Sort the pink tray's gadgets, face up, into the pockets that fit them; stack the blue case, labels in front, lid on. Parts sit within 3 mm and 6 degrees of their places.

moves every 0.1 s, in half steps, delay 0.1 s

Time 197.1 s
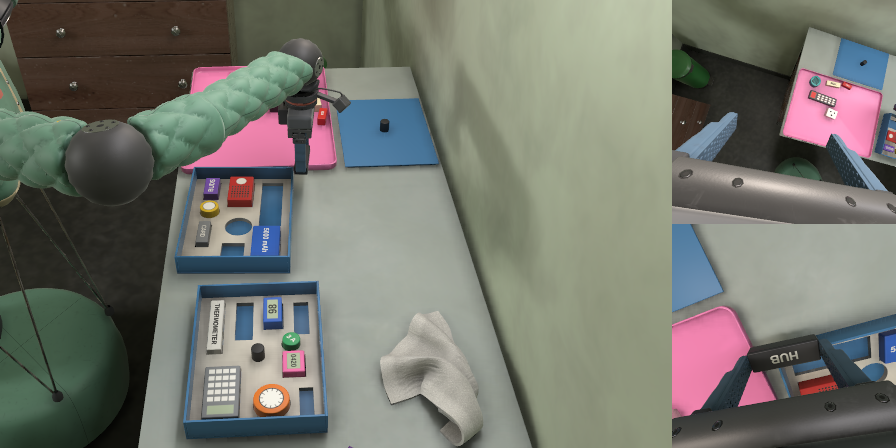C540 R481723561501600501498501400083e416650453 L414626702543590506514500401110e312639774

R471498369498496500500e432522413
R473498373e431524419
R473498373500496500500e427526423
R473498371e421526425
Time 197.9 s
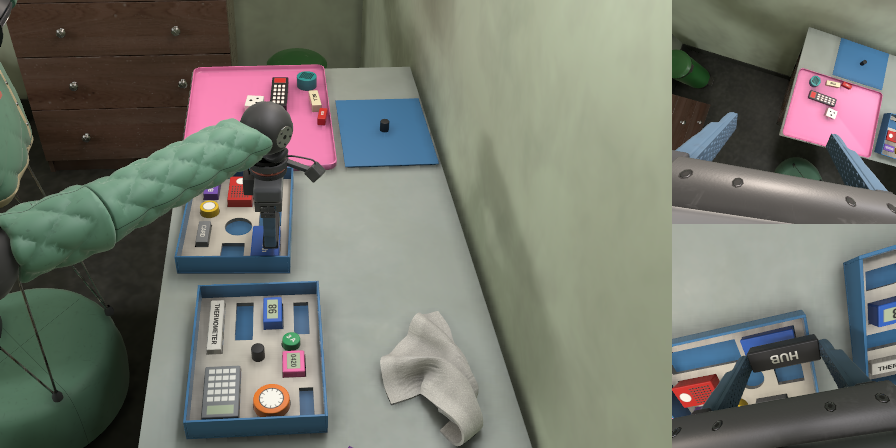C540 R469723505500600501503501400083e380661414 L413626701543590506514500401110e312639774

R473498381500496500500
R473498387
R478500407498498500500
R483502425
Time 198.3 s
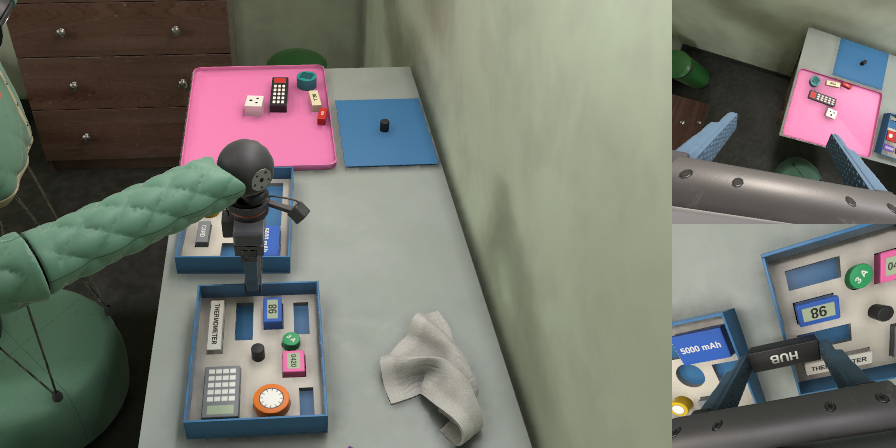C540 R463723478500600501505501400083e360669403 L413626701543590506514500401110e312639774

R488506448500498500500
R491508466500498500500
hold
R498498498
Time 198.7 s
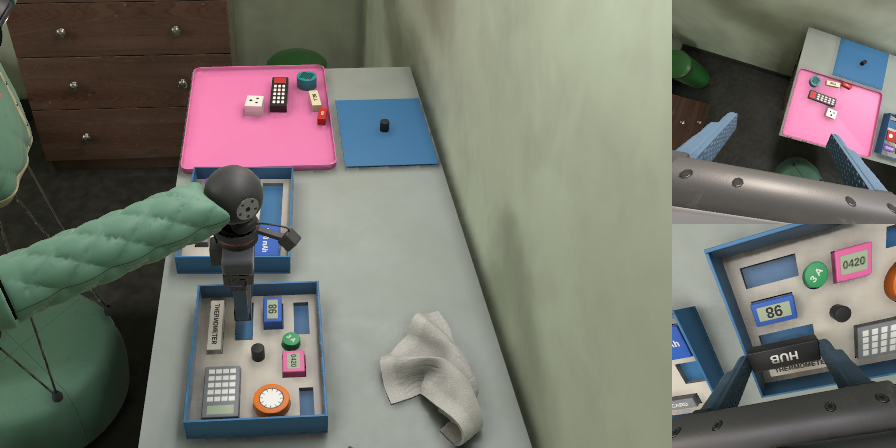C540 R460725465500600501507501400083e352674400 L414626701543590506514500401110e312639774

R498496502
hold
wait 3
R498494502
hold
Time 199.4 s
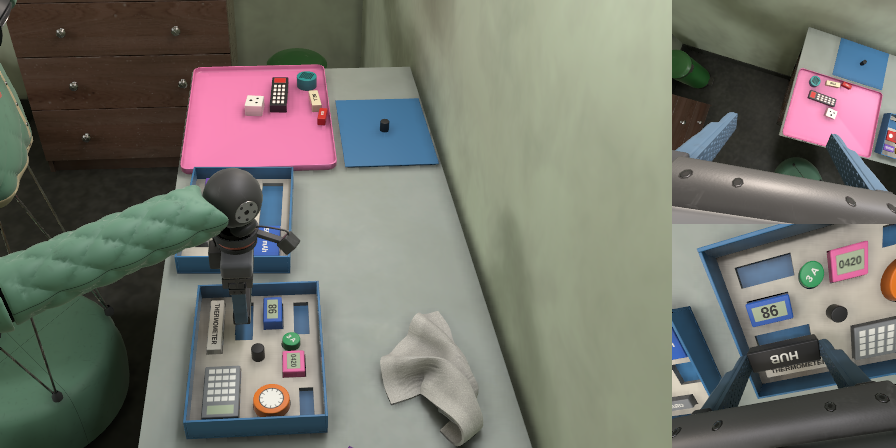C540 R460726464500600500507500400083e351674399 L414626701543590506514500401110e312639774

hold
hold
R498508502
R498520502
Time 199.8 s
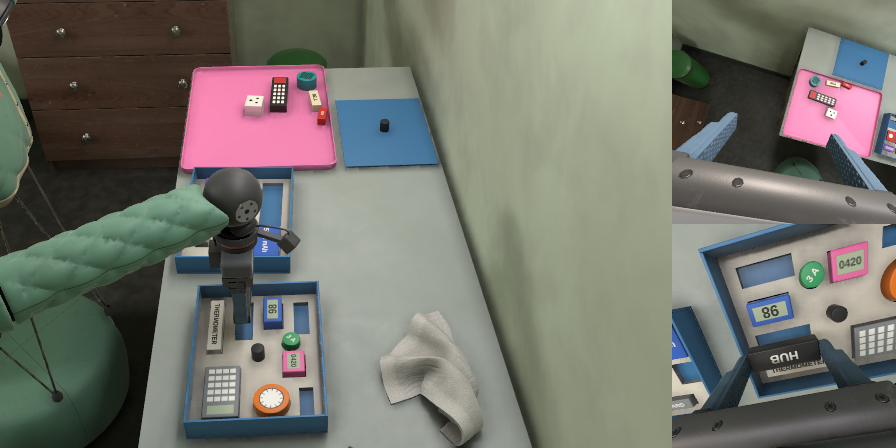C540 R460726464500600500507500400083e351674399 L414626701543590506514500401110e312639774

R498526502
R498526502
R496522500
R498518500
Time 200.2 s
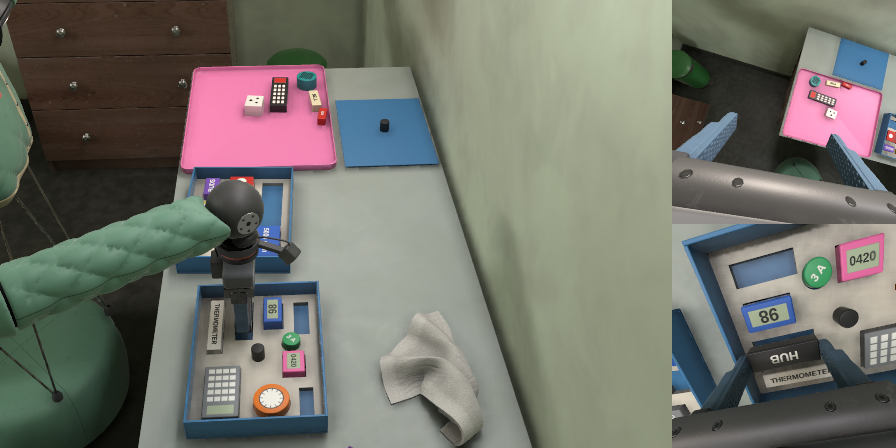C540 R460732465500600500507500400083e352675399 L414626701543590506514500401110e312639774

R498512502
R498510502
R498510500
R498510500e512492505
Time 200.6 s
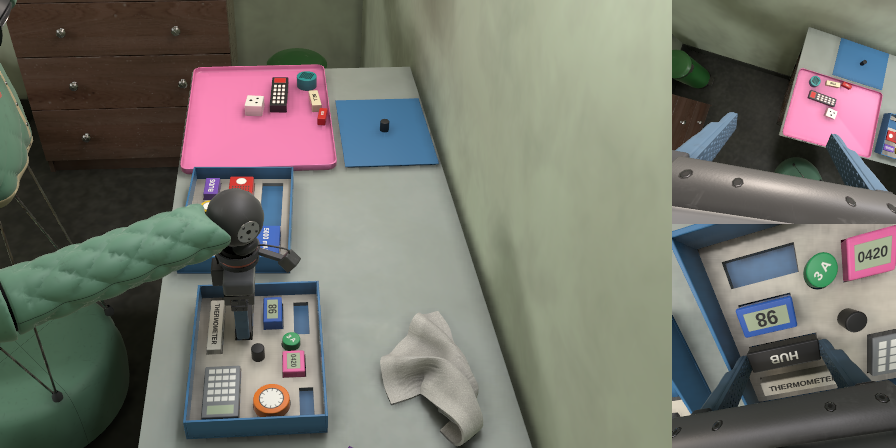C540 R460736465500600500507500400083e352676399 L414626701543590506514500401110e312639774

R498504502
R498498502
R496498502500498500500
hold
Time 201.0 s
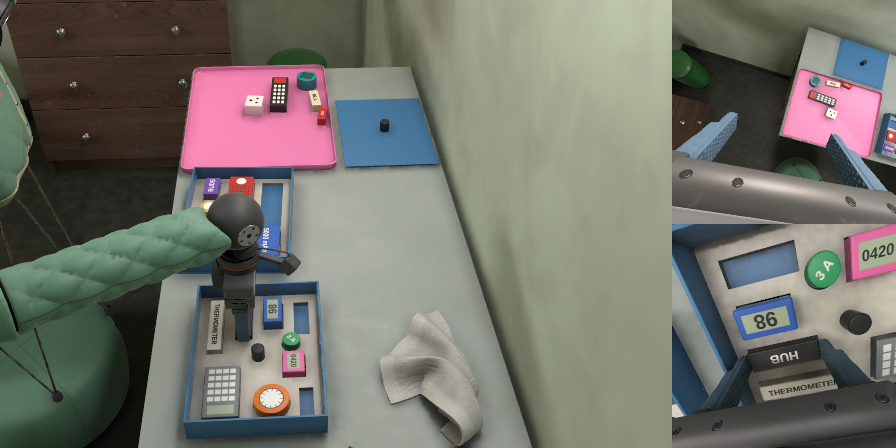C540 R460737465500600500507500400083e352675399 L414626701543590506514500401110e312639774

hold
R498498500500500500510
R498498500500500500506
hold
hold
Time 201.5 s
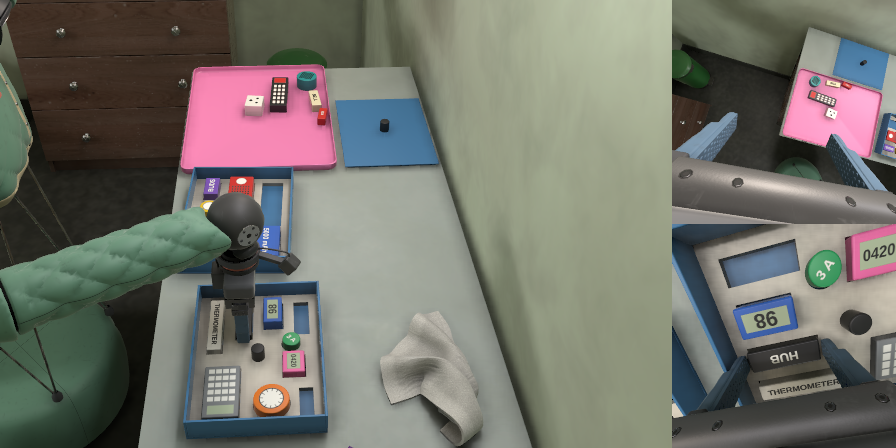C540 R460737465500600500508500400093e352675399 L414626701543590506514500401110e312639774

hold
hold
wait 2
R498484502
R498472502
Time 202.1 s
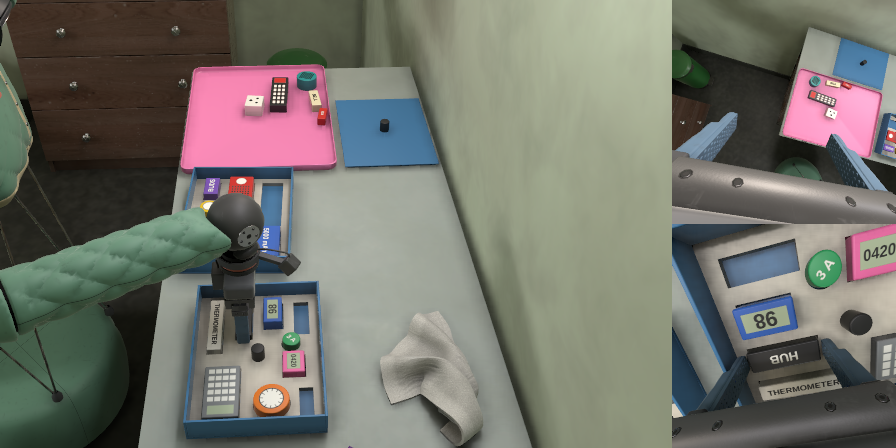C540 R460737465500600500508500400089e352675399 L414626701543590506514500401110e312639774

R498462502
R498456504
R501458528500492500500
R506466556500484500460
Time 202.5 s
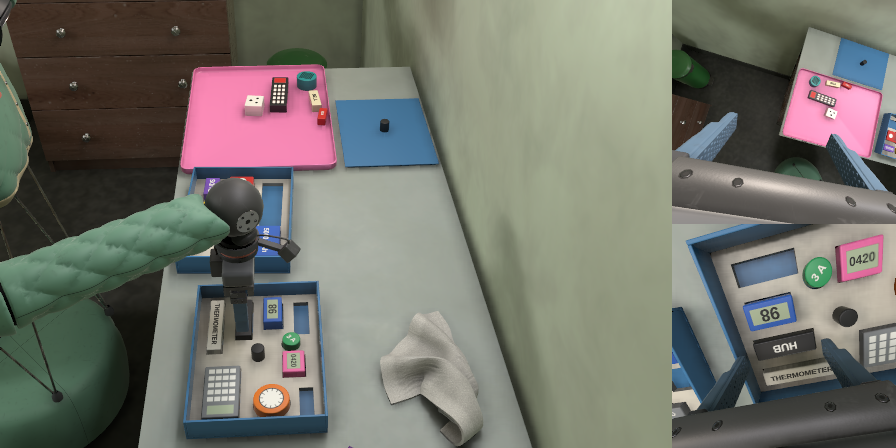C540 R460729466500600500508500400089e352674399 L414626701543590506514500401110e312639774

R512478586500478500460e563468527
R515486609500472500460e576460535
R513490622500470500461e588464544
R513494630500468500500e594464552
